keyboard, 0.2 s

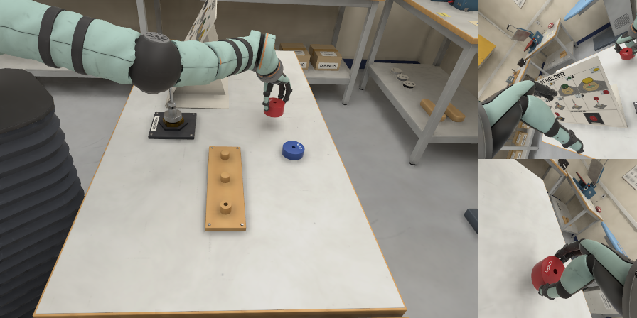R 121 457 793, 0 100 0, 73 0 69, 48, tips 13 8 105, 21 68 105, 5 69 105. L -221 193 909, 0 100 0, -75 0 -67, 81, tips 13 10 103, 18 -89 104, 3 -90 105. Base. Camera 525, 3 64 77, 100 -5 0

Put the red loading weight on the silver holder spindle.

R> a21 r40 s3 q1 x15
